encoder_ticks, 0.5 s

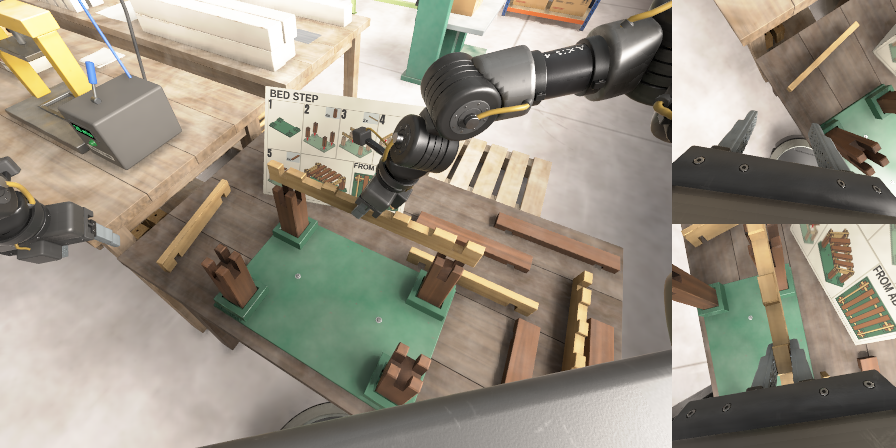R joints 102 33 -111 120 -53 -12 -57, 505 -132 223, 26 32 -91, 77 -64 0, 18. L joints 112 56 -113 130 -74 -13 -13, 479 354 258, 34 3 -94, 8 -100 0, 72. Torso joints 790. Base. Head -10 53. Camera 123 -13 698, 59 -10 -80, -17 -98 0
3208,2425,789,3418,1446,1911,1405,18,3324,2683,757,3525,1208,1898,1895,72,790,0,0,2048,1934,2652

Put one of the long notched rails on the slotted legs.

3190,2425,784,3415,1452,1892,1400,0,3325,2684,757,3526,1208,1898,1895,72,790,0,0,2048,1934,2652
